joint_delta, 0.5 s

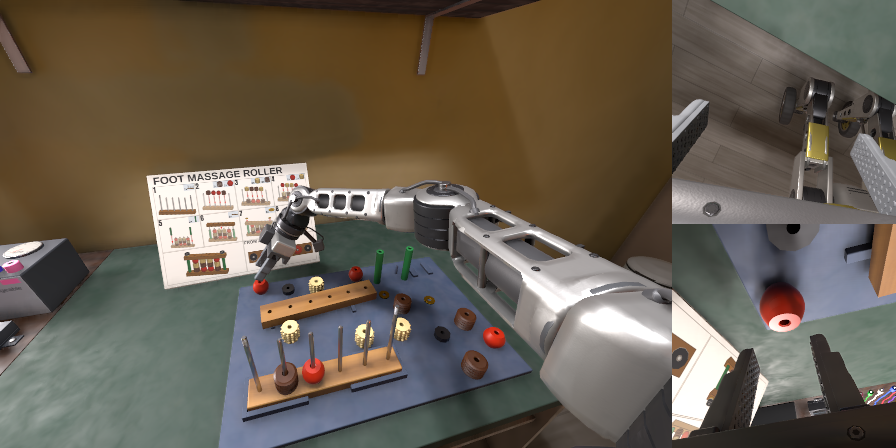R joints 84 27 -97 55 -58 56 -58, 612 -102 816, 15 57 -81, -97 26 0, 41. L joints 110 74 -76 129 -64 111 -119, 289 281 1016, 0 0 -100, 0 -100 0, 110. Torso joints 319. Base. Camera 119 -43 1216, 76 -41 -51, -48 -88 0

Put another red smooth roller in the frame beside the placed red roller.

R486499499501496486495507 B500500500
